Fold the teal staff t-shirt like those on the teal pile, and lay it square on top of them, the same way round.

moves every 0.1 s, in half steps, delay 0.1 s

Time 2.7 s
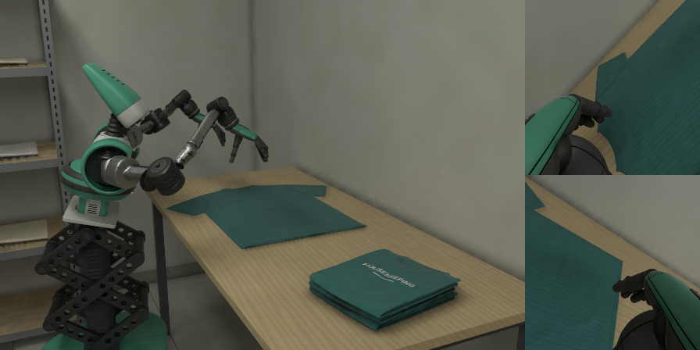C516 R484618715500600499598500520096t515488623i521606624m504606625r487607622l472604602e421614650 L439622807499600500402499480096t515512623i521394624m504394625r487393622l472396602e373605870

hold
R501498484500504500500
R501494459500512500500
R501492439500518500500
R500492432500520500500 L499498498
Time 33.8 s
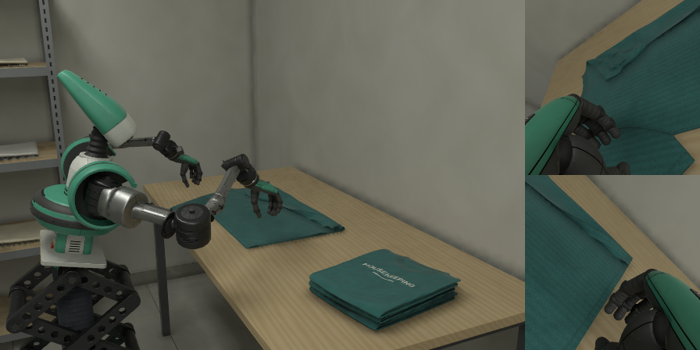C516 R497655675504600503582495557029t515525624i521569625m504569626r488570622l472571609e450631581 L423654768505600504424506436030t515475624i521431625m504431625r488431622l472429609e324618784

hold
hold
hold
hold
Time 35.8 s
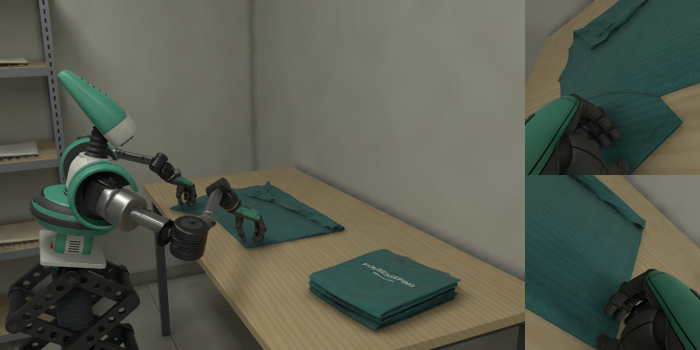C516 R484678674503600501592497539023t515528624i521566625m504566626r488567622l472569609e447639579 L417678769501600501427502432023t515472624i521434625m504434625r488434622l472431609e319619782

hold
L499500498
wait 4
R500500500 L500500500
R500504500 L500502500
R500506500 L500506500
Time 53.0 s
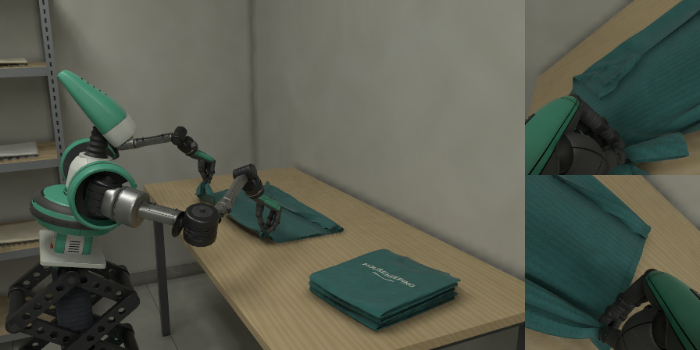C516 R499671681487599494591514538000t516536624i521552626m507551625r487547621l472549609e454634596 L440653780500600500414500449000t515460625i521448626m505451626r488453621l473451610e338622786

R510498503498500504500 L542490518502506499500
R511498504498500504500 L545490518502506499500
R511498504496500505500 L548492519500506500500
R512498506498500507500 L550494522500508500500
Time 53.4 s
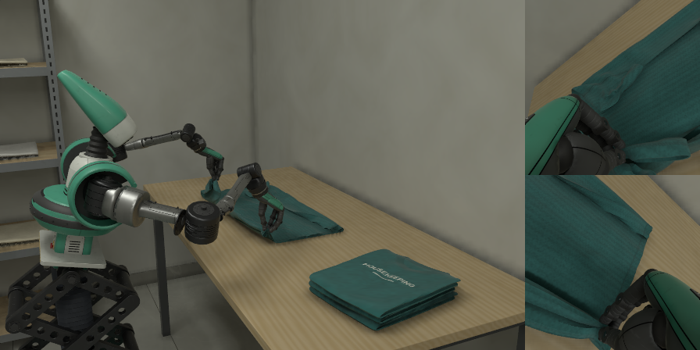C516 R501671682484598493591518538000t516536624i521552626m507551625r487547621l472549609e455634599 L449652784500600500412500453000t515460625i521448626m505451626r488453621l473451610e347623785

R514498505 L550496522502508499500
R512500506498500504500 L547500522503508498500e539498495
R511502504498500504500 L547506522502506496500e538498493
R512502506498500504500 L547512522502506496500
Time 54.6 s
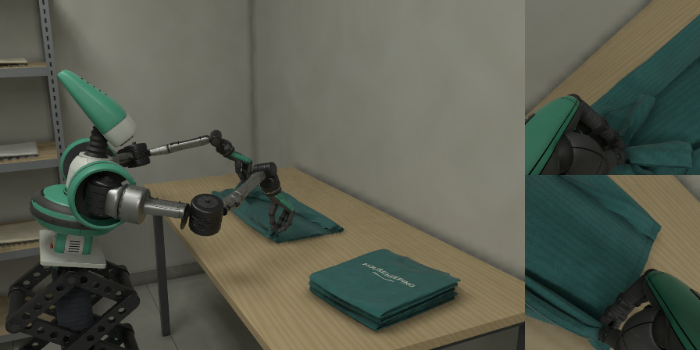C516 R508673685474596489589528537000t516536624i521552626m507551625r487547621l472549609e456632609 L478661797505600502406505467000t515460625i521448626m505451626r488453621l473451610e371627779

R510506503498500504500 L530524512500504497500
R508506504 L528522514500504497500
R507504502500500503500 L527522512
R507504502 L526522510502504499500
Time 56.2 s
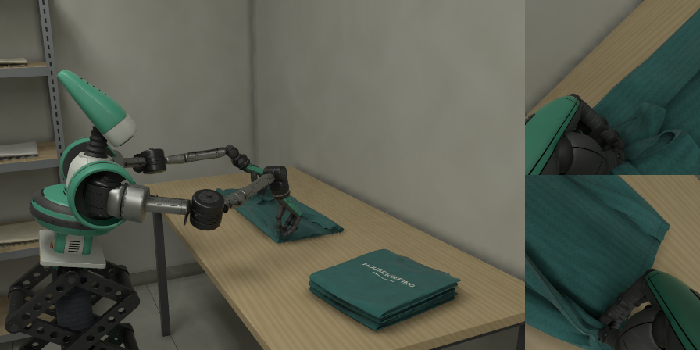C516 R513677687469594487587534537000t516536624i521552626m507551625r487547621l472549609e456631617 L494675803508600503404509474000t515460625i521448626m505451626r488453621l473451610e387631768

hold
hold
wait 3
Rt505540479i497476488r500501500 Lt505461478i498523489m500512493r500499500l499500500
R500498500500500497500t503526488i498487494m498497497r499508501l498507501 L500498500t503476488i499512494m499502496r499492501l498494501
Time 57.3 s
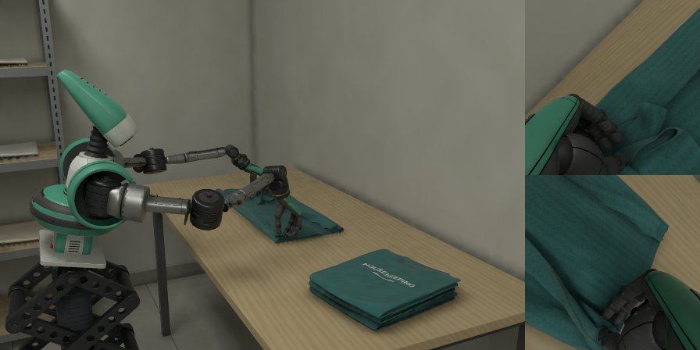C516 R513677687470595487587533537030t515525624i521570627m505569625r487571622l471573610e456631616 L494675803508600502403508475031t515475625i521429626m504430627r487429623l471426610e388630768

R502492499504500492500t500493500i500506499r501504500l501505499 L500490500t500507500m500494499l501496499
R500490500504500492500t500499500i500501499 L497488500t500501500i500499500r500499499
R500488500504500492500t500501500r500501500 L497486500500500503500i500501500
R497486500504498492500 L499486498
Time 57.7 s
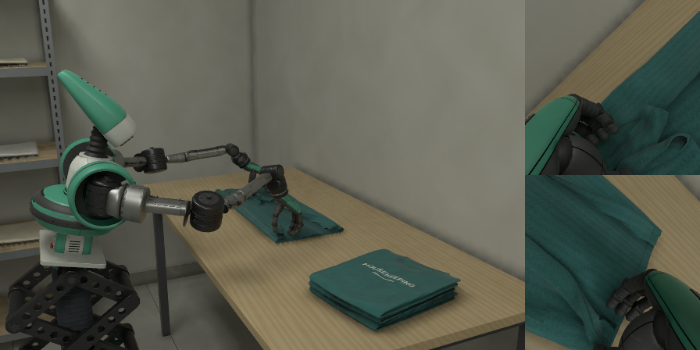C516 R514675687475596489589527537042t515518624i521575625m504575625r488575622l472577609e456631613 L493673803507600502403507475043t515482625i521424626m504424626r488425622l472422609e388629768

R497484500504496492500 L499480496498504501500
R495482496504494492500 L498478494500506500500
R492476496505492491500 L498472491501508502500
R491474495505492491500 L500468487500508503500
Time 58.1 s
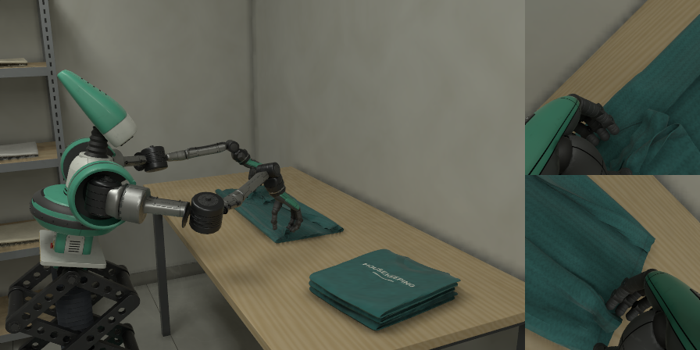C516 R513671687482598491589520542042t515518624i521575625m504575625r487576622l472578609e456631609 L493669802506600501403506479042t515482625i521425626m504424626r488425622l472422609e388628768

R489474493505492491500 L501466484498508501500
R488474491504492492500 L501466482500508500500
R487474493504492492500 L500468480500508500500e495484506
R485474494504492492500 L500470477498508501500
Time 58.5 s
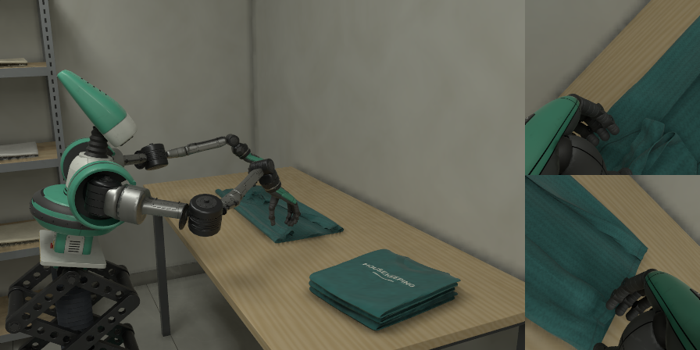C516 R511666686489599494587513547042t515518624i521575625m504575625r487576622l472578609e456631603 L493662798505600501401506484042t515482625i521425626m504424626r488425622l472422609e388625768

R481478492504490492500 L500474474500510503500
R480478490504486495500 L503476468501514502500
R480478490505484496500 L505476461500516500500
R477478490505484496500 L505476458500514500500
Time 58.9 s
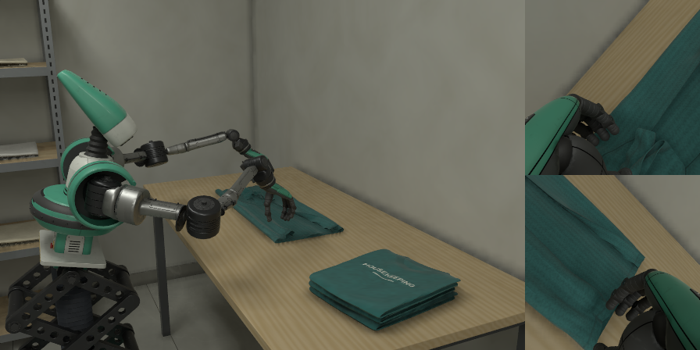C516 R507661684494600496583507555042t515518624i521575625m504575625r487576622l472578609e455630597 L494657792505600500400505493042t515482625i521425626m504424626r488425622l472422609e388623768

R471480489505486494500 L506478452498514501500
R472482486505486494500 L508478448498514501500
R469480486504486495500 L509480443500516500500
R468480485505486496500 L511480439500514500500
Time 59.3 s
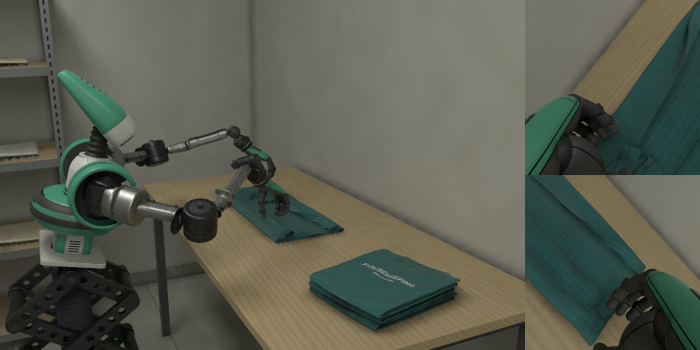C516 R502657682499600499577501564042t515518624i521575625m504575625r487576622l472578609e453630590 L496652782504600500400504504042t515482625i521425626m504424626r488425622l472422609e390622767

R465482484505486496500 L510482434500514503500
R465484484504486495500 L509482437500514503500
R477488490 L507488457500510500500
hold
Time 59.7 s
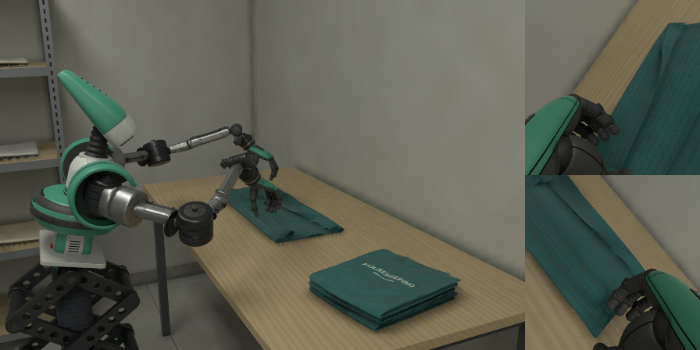C516 R495654679503600502571497570042t515518624i521575625m504575625r487576622l472578609e451630584 L498649770503600500401503513042t515482625i521425626m504424626r488425622l472422609e392622765

R498500501
hold
hold
B503498500
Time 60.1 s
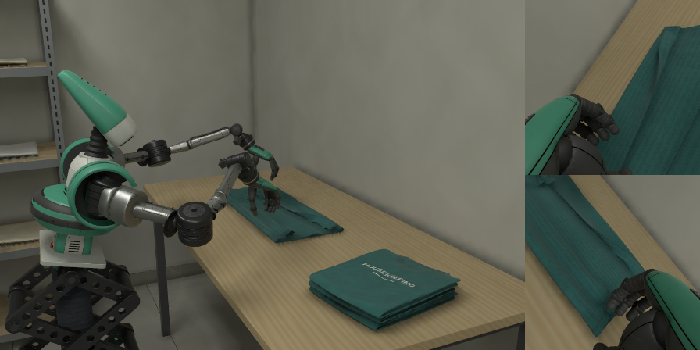C516 R495654679502600502571497570042t515518624i521575625m504575625r487576622l472578609e451630584 L498649770503600499401503513042t515482625i521425626m504424626r488425622l472422609e392622765

B507495500
B513491500
B519487500
B524483500
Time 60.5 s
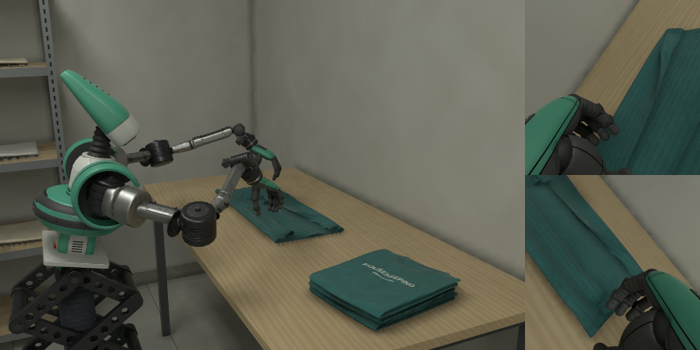C516 R501654678502600501571497570042t515518624i521575625m504575625r487576622l472578609e457630582 L503649768503600499401504513042t515482625i521425626m504424626r488425622l472422609e397622764

B528480500
B531478500
B533477500
B535475500
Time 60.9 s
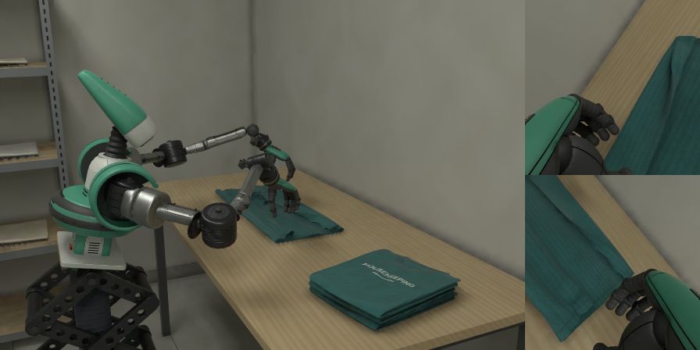C516 R516654674502600502571497570042t515518624i521575625m504575625r487576622l472578609e472630579 L518649765503600499401503513042t515482625i521425626m504424626r488425622l472422609e412622761

B536475500
B536475501
B534475500
B533476500
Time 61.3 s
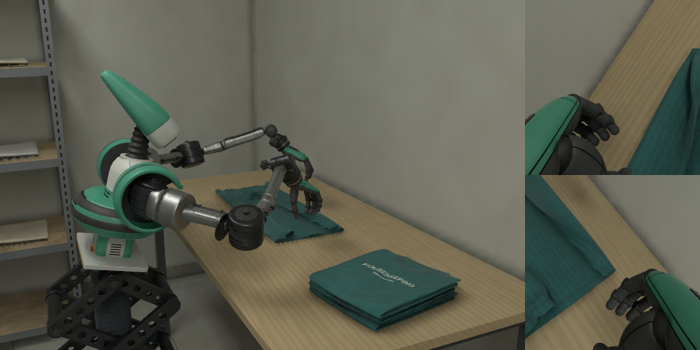C516 R534654671502600501571497570042t515518624i521575625m504575625r487576622l472578609e490630575 L536649761503600499401503513042t515482625i521425626m504424626r488425622l472422609e430622757

B530479500
B527482500
B522484500
B517487500
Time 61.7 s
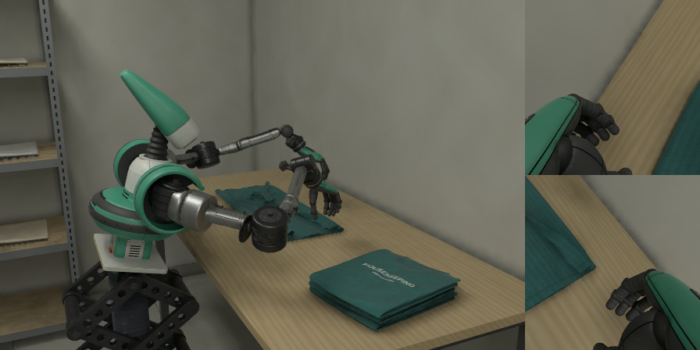C516 R548654668502600502571498570042t515518624i521575625m504575625r487576622l472578609e503630572 L550650758503600499401503513042t515482625i521425626m504424626r488425622l472422609e444622754

B512491500
B507496500
hold
hold
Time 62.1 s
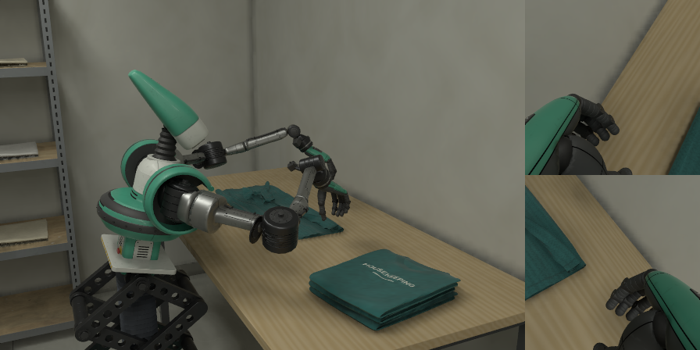C516 R552654667502600502571497570042t515518624i521575625m504575625r487576622l472578609e507630571 L554649757503600499401503513042t515482625i521425626m504424626r488425622l472422609e448622753

hold
hold
hold
hold
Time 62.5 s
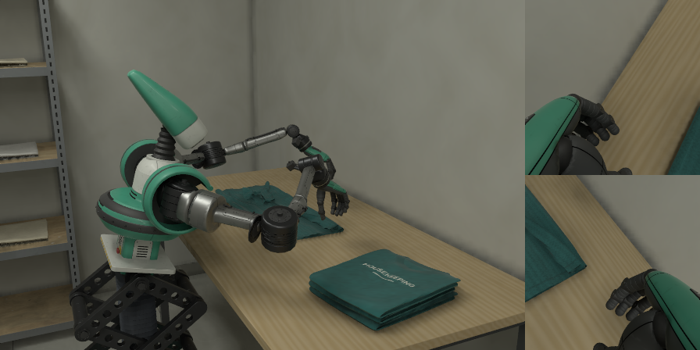C516 R551654667502600502571497570042t515518624i521575625m504575625r487576622l472578609e507630571 L553649757503600499401503513042t515482625i521425626m504424626r488425622l472422609e447622753

hold
hold
R485500507500496500500 L502500483500504500500
R473500514500492500500 L506500465500506500500
R464502518500488500500 L509502453500508500500
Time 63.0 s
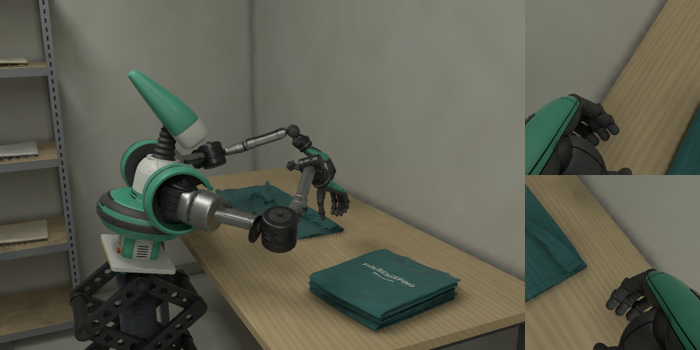C516 R549654668502600502570497572042t515518624i521575625m504575625r487576622l472578609e507630572 L554649755503600499401503514042t515482625i521425626m504424626r488425622l472422609e448622753

R459502519500488500500 L509504450500510500500
R453506524500486500500 L511508443500512500500
R448508528500484500500 L512510437500512500500
R445512527500482500500 L511516433500514500500
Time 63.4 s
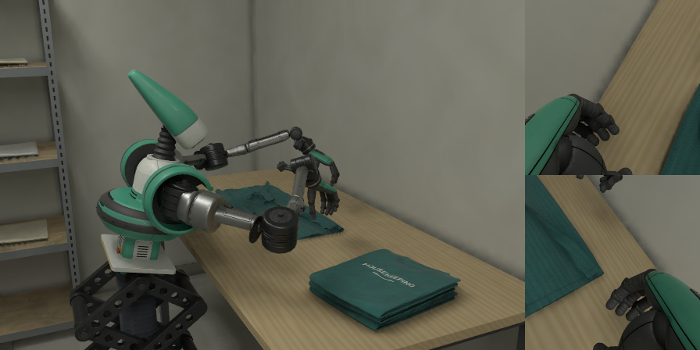C516 R541655672502600502563497578042t515518624i521575625m504575625r487576622l472578609e508631573 L556651744503600499402503522042t515482625i521425626m504424626r488425622l472422609e451624750

R442514527501480502500 L512520427500516500500
R438518528501478502500 L511522426502516499500
R438520528500478500500 L511526426500516500500
R441522525502480499500 L507530431500516500500e514510482
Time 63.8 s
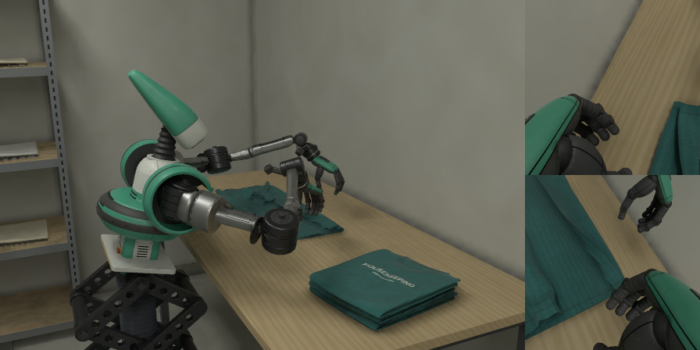C516 R529659678502600502551497586042t515518624i521575625m504575625r487576622l472578609e508633575 L558655729503600500405503532042t515482625i521425626m504424626r488425622l472422609e454627746

R446524525500480500500 L508530435500514500500
R450528521501482502500 L506534442500510500500
R456530519500484500500 L504540449500508500500
R463532514500486500500 L502542458500508500500
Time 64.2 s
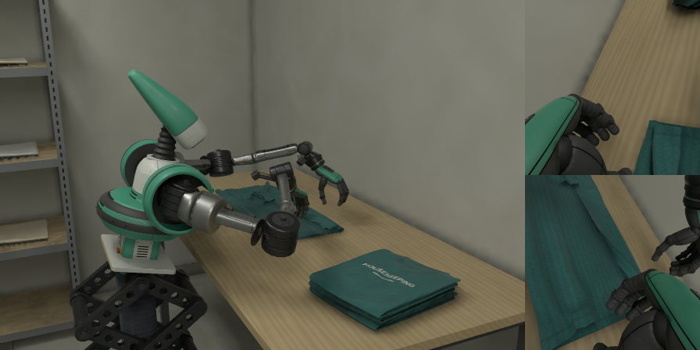C516 R518664683501600503539497592042t515518624i521575625m504575625r487576622l472578609e508637577 L560662716503600499409503541042t515482625i521425626m504424626r488425622l472422609e456629742

R469530512498488501500 L503538465500506500500
R473528511498490501500 L502534470501506502500
R477524510500492500500 L500530474
R485514504 L499518486500502500500
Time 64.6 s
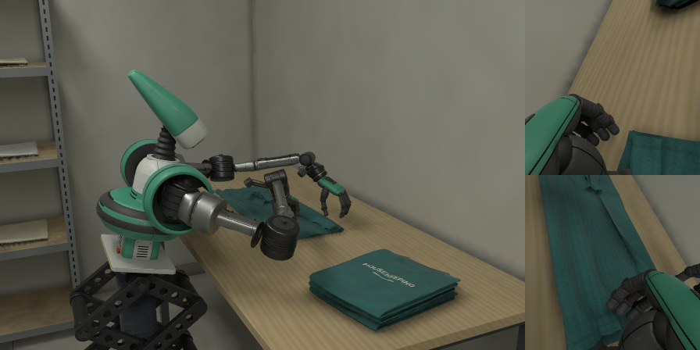C516 R511670686501600502531498595042t515518624i521575625m504575625r487576622l472578609e508639579 L561670709502600500411502545042t515482625i521425626m504424626r488425622l472422609e458633739

R494506499500498500500 L498506494
hold
hold
R501506502 L498506501
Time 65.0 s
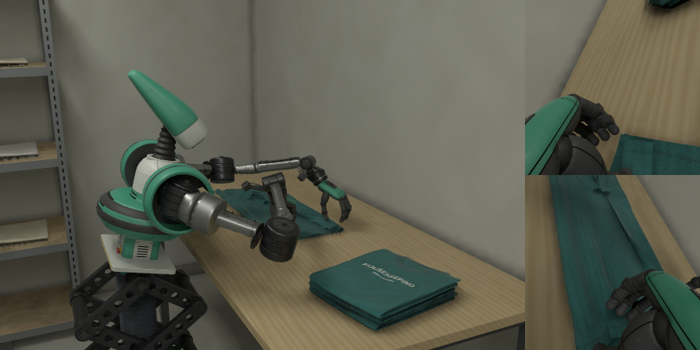C516 R510672686501600502529497596042t515518624i521575625m504575625r487576622l472578609e507640579 L560672708502600500411502545042t515482625i521425626m504424626r488425622l472422609e458633739

R501514502 L497514502
R500522503 L494520505
R500524503 L494522505498500501500
R500524503 L494520505
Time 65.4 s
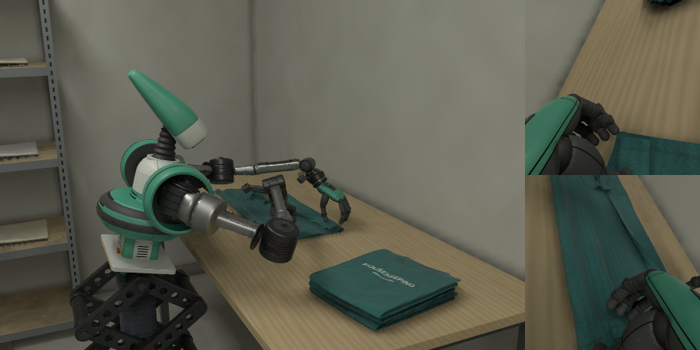C516 R510675686501600502529498596042t515518624i521575625m504575625r487576622l472578609e507641579 L560675708502600499411502545042t515482625i521425626m504424626r488425622l472422609e457635739

R501518502 L495516504
R501510502 L497508502
hold
L500500500
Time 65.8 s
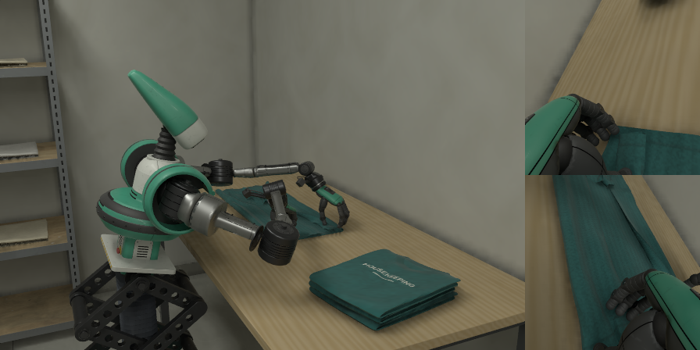C516 R510678687501600502529497596042t515518624i521575625m504575625r487576622l472578609e507642579 L559678709501600499411502545042t515482624i521425626m504424626r488425622l472422609e456636740

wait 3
Lt500499500
hold
R500504500 L500504500
R500508500 L500506500
R499510498 L499508498
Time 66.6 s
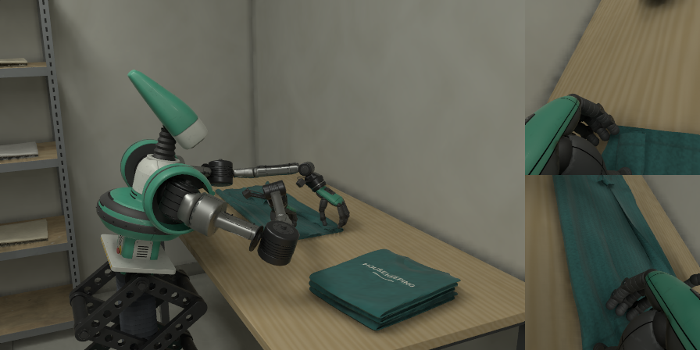C516 R510679687501600502529497596042t515518624i521575625m504575625r487576622l472578609e506643579 L559678709501600499411502545042t515481624i521425626m504424626r488425622l472422609e456637740

R497508500 L499508498
R498508501 L500510500
R500508500 L501512502
Rt501501500 Lt501501500
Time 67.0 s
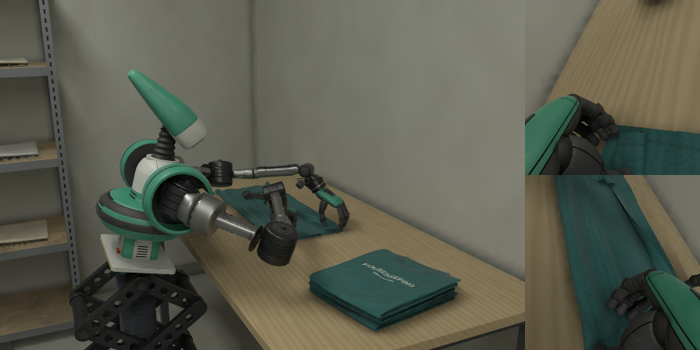C516 R510679687501600502529497596042t514518624i521575625m504575625r487576622l472578609e506643579 L559679709502600499411502545041t514481624i521425626m504424626r488425622l472422609e456637739

R500508500 Li500499500
Rt502500500m500499500
R500510500 L500510500
Rt502501501
R500508500t502501501
Lt502500500
hold
Rt503500500
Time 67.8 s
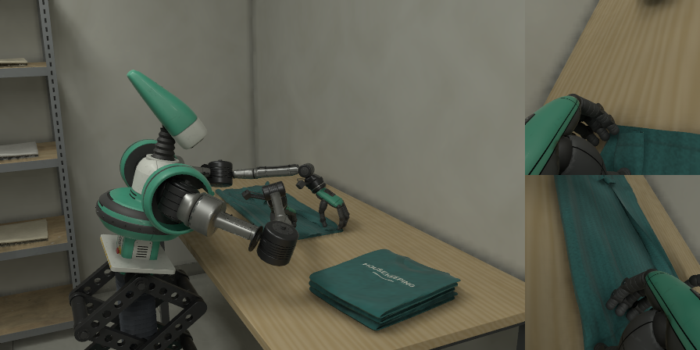C516 R510679687501600502529498596041t514518624i521575625m504575625r487576622l472578609e506643579 L559679709501600499411502545042t514481624i521425625m504424626r488425622l472422609e456637739

hold
Rt502504500i500497500m500496500r500496500l500495500 L500510503t502497501i500504500m500505500r500504500l500504500
R501508502t501505500i500496500m500495500r500495500l500494500 Lt501496501i500505500m500506500r500505500l500505500
R501508504i500496500m500495500r500495500l500494500 L497512502t501496500i500505500m500506500r500505500l500505500
R501508504501502502500t501505500i500496500m500495500r500495500l500494500 L497512502t501495500i500505500m500506500r500505500l500505500
R501508504t501505500i500496500m500495500r500495500l500495500 Lt501495500i500505500m500506500r500505500l500505500
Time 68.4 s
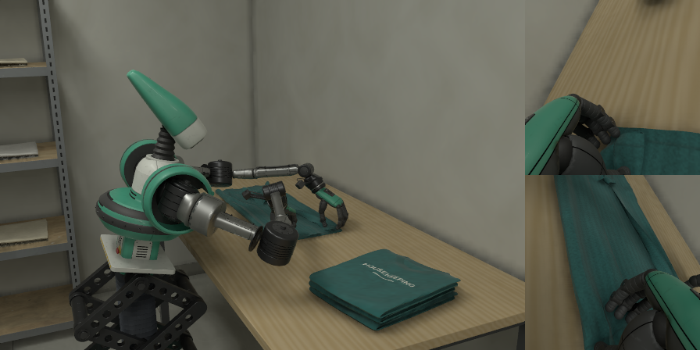C516 R510679687501600502529498596035t514520624i521571625m504570625r487570622l472571609e506643579 L558679709502600499411502545034t514479624i521430625m504430626r488430622l472427609e456637740

R502508506501500502500t501505500i500496500m500495500r500495500l501495500 L498512504t501495500i500505500m500506500r500505500l500505500
Rt501506500i500496500m500495500r500495500l501495500 L497512502t501494500i500506500m500506500r500505500l500505500
R504510505t501506500i500496500m500495500r500495500l500495500 L497512502t501494500i500506500m500506500r500505500l500505500
R504510505t501507500i500496500m500495500r500495500l500496500 Lt501494500i500506500m500506500r500505500l500505500
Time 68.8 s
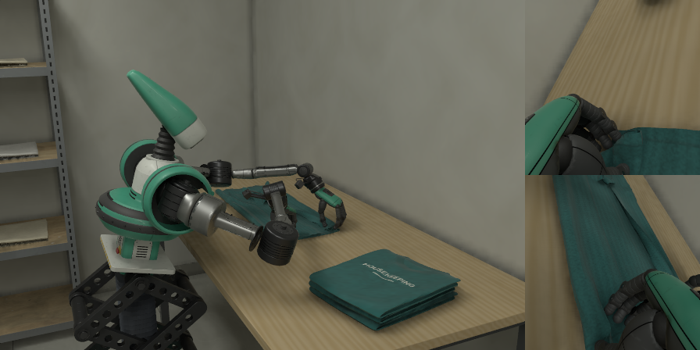C516 R510679688501600502530498596027t514522625i521566625m504564625r487564622l473564609e507643580 L558679709502600499411502545024t514476625i521436626m504438626r488436622l472434609e455638740

R504508505t501507500i500496500m500495500r500495500l500496500 L498512504t501493499i500506499m500507499r500505500l500505500
R504508505t501502499i500496500m500495500r500495500l500495500 Lt501492499i500506499m500507499r500505500l500505500
R504510505i500496500m500495500r500495500 L498512504t501498500i500506500m500507500r500505500l500505500
R504510505i500495500m500495500r500494500l500495500 Lm500506500r500505500l500505500
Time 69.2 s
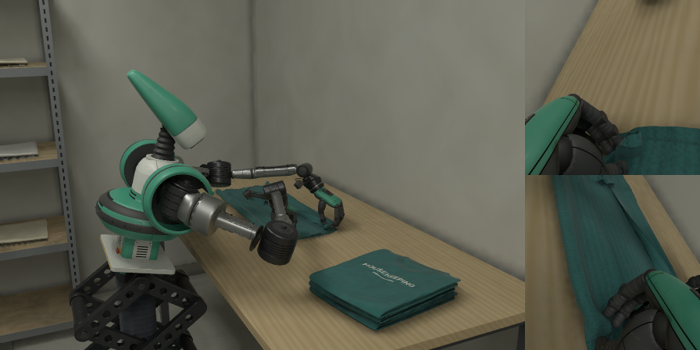C516 R511679689501600502530498596019t515524624i521561625m504557626r487557622l472558609e507643581 L557679710502600499411502545012t514472625i521444625m504446626r488444622l472441609e455638741

R502508503t500501500i500495500m500494500r500494500l500495500 L497510502t501500500i500505500m500506499r500505500l500506500
R502508503i500495500m500494500r500494500l500495500 Li500506499m500506499r500505500l500506500
Ri500495500m500494499r500494500l500495500 L498512504i500506499r500505500l500506500
Ri500495500m500494499r500495500l500496500 Lt501496500i500504499m500502499r500505500
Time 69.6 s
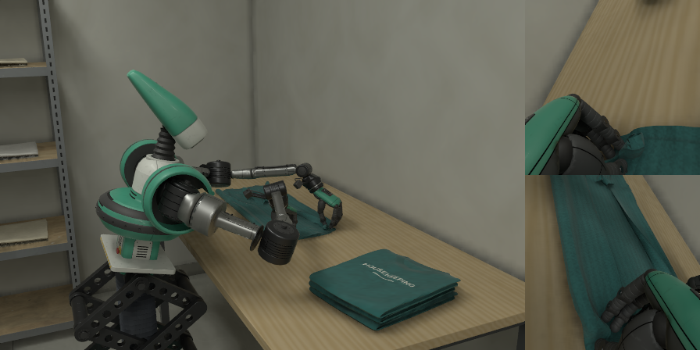C516 R511679689500600502530498596015t515523625i521555626m504550626r487550622l472552609e507643581 L557679710502600499411502545005t514471624i521450625m504452626r487450622l472448610e454638742

Ri500494500 Lt503480494i499509496m501505497
R501510502i500494499 Lt505466486i498516492m501510494
Rt500509499i500497499 Lt506458480i498520490m502513493
Rt502525494i499491496m500495498
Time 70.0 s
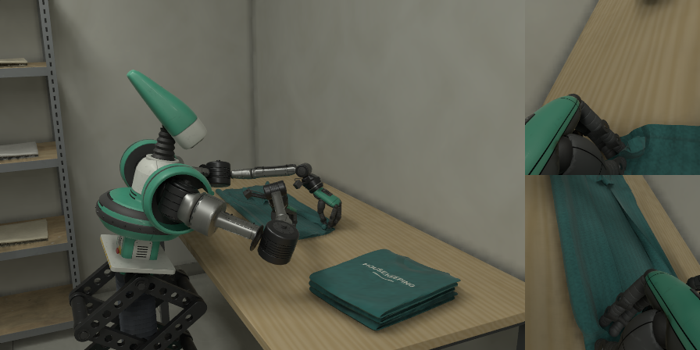C516 R511679690501600502530498595009t515524625i521549625m504546625r487547622l472549609e507643581 L557679710502600499411502545001t514467624i521451625m504451626r487453622l472450609e454638742

Rt504539486i498484492m501491495
Rt505540481i498483490m501490494 Lt507460479i498522488
Ri498481490 Lt507459479i498523488
hold
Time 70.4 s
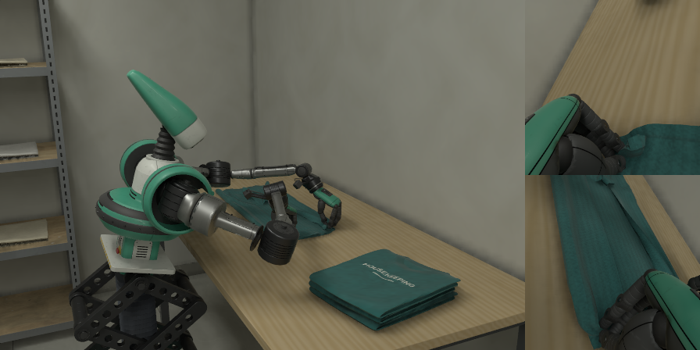C516 R511680690501600502530498595000t514535623i521547625m505545624r487547622l472549609e507643581 L557679710502600499411502545000t514466624i521451625m502451626r487453622l472451609e454638742

Rt506537481
Ri497479488
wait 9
Rt506537481
R501504502 L501508502
R501496502 L501500502
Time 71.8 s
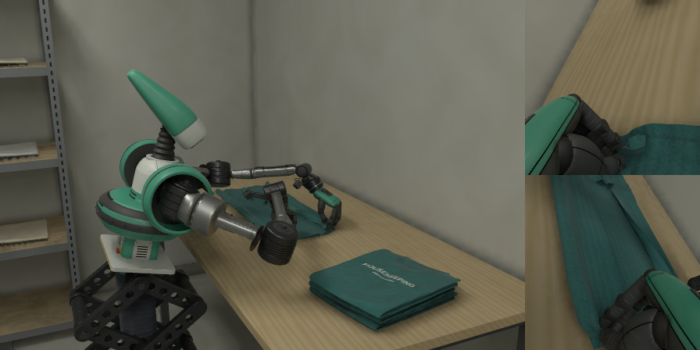C516 R511680690501600502530497595000t515536623i522547625m505545625r487547622l472549609e507643581 L557679710502600499411502545000t514466624i521451625m502451626r487453622l472451609e454638742

R500488503 L501492502
R500478503 L500480503
R498470504 L498470504
R496462505 L496464505
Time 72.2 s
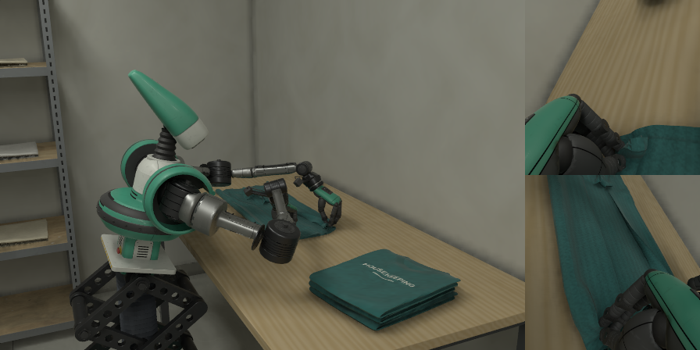C516 R511676690500600503530497595000t515536623i522548625m505546625r487547622l472549609e508642582 L557676711501600499411502545000t514466624i521451625m502451627r487453622l472451609e454637743

R495460506 L496462508
R495458509 L496458511
R494458512 L494458512
R493458513 L493460513
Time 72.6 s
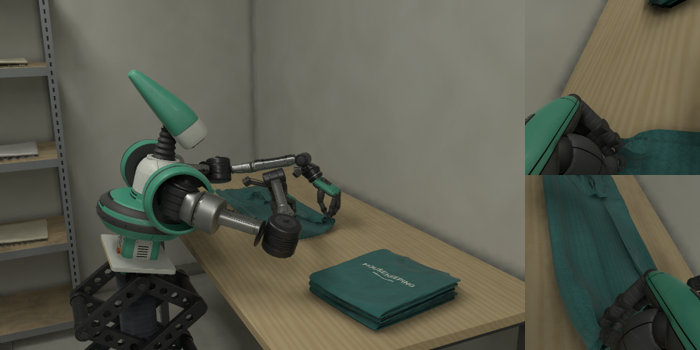C516 R510667692500600503530497595000t515536623i522548625m505546625r487547622l472549609e509638585 L556668713501600499411502545000t514466624i521451625m502451627r487453622l472451609e454634744

R494462515 L494462515501502502500
R494466515499500498500 L494466515
R494472515 L495472514
R494476512 L494476512
